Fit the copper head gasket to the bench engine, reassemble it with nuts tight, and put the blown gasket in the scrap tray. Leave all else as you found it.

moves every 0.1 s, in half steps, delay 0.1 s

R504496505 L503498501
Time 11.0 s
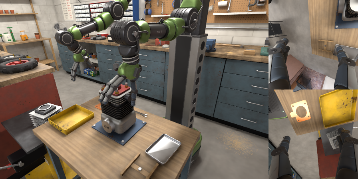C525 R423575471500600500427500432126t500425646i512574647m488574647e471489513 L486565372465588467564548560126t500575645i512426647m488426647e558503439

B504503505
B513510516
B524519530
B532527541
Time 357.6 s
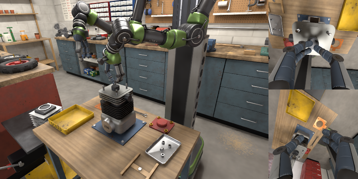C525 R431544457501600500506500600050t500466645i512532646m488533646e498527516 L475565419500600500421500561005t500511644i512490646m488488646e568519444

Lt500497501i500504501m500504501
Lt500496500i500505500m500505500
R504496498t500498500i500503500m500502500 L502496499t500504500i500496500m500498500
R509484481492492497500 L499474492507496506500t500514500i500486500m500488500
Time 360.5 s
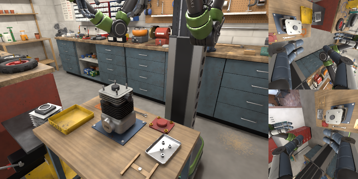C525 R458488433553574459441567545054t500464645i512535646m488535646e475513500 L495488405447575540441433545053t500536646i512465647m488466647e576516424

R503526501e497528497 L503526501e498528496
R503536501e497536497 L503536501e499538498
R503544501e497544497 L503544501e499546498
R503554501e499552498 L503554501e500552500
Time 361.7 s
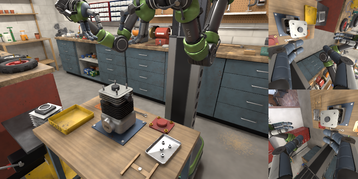C525 R458512433553574459441567545054t500464645i512535646m488535646e476535500 L494512405447575540441433545053t500536646i512465647m488466647e577538424

R503550503e497552497 L503550501e499552498
R503552503e499552498 L503552503e499554498
R503552501e499552498 L503552503e499554498
R503552501e499552498 L503552501e499554498
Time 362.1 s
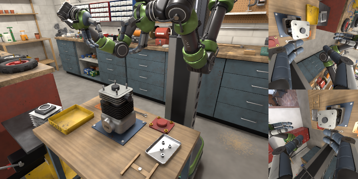C525 R458521433553574459441567545054t500464645i512535646m488535646e476544500 L495521405447575540441433545053t500536646i512465647m488466647e577547424

R503550501e498552496 L503552501e499552498
R503550501e497552497 L503550501e499552498
R503554501e499554498 L503554501e500554500
R503554501e499554498 L503554501e499554498
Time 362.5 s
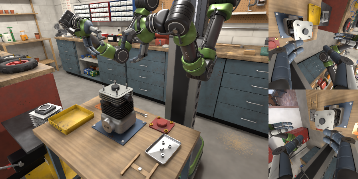C525 R458530433553574459441567545054t500464645i512535646m488535646e476552500 L495530405447575540441433545053t500536646i512465647m488466647e577555424

R503554501e499554498 L503554501e499554498
R503550501e497552497 L503552501e499554498
R503552501e499554498 L503552501e499554498
R503552501e499554498 L503552501e499554498
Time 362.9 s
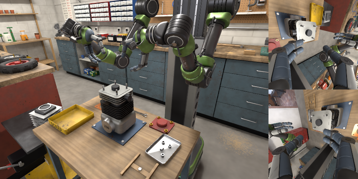C525 R458539433553574459441567545054t500464645i512535646m488535646e476561500 L495539405447575540441433545053t500536646i512465647m488466647e577564424

R503554501e499554498 L503554501e499554498
R503552501e499554498 L503552501e499554498
R503554501e499554498 L503552501e499554498
R503554501e499554498 L503554501e499554498
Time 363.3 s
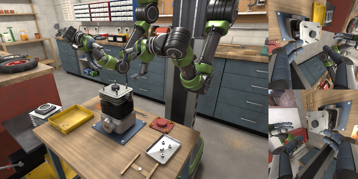C525 R458547433553574459441567545054t500464645i512535646m488535646e476570500 L495548405447575540441433545053t500536646i512465647m488466647e577573424

R503554501e499554498 L503554501e499554498
R503554501e499554498 L503556501e500554500
R503552501e499552498 L503552501e499554498
R503552501e499552498 L503552501e499554498
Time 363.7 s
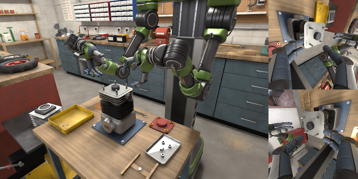C525 R458557433553574459441567545054t500464645i512535646m488535646e476579500 L495557405447575540441433545053t500536646i512465647m488466647e577582424

R503552501e499554498 L503552501e499554498
R503554501e499554498 L503554501e500554500
R503552501e499552498 L503552501e499554498
R503550501e497552499 L503550501e499552498
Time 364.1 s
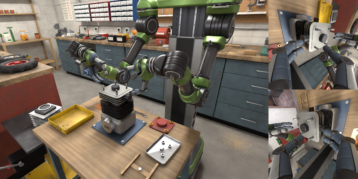C525 R459565433553574459441567545054t500464645i512535646m488535646e476588500 L495565405447575540441433545053t500536646i512465647m488466647e577591424

R503546501e497550497 L501546502e497550497
R503538501e493548494 L501540502e495548493
R503530501e494538496 L501530502e495538493
R501520502e496526495 L503520501e496526495
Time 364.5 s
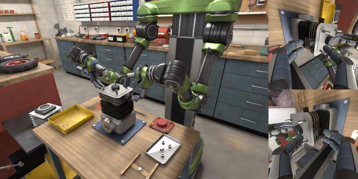C525 R459573433553574459441567545054t500464645i512535646m488535646e475597500 L495573405447575540441433545053t500536646i512465647m488466647e577600424

L503510501
R503504501
hold
hold
R506510498 L497510503
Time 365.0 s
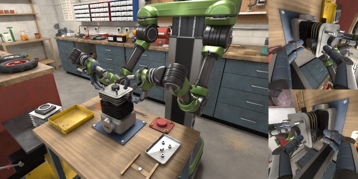C525 R459575433553574459441567545054t500464645i512535646m488535646e475600500 L495575405447575540441433545053t500536646i512465647m488466647e576603423

R509518496 L492516508
R514520492 L489520511
R516516491 L488516512
R516510491 L488510512
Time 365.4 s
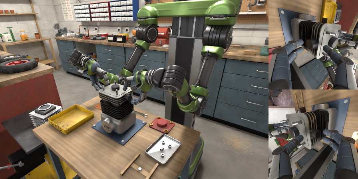C525 R459577432553574459441567545054t500464645i512535646m488535646e476601500 L493577406447575541441433545053t500536646i512465647m488466647e576604425

R514504492 L489504511
R512500493 L493500509
R510500494 L494500507
R511498495 L494498507
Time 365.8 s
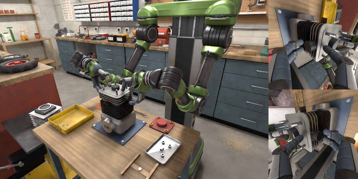C525 R462578430553574459441567545054t500464645i512535646m488535646e478602500 L491578408447575540441433545053t500536646i512465647m488466647e576604426

R509498496 L496498506
R507498497 L496498506
R507498497 L498498505
Ri500498500
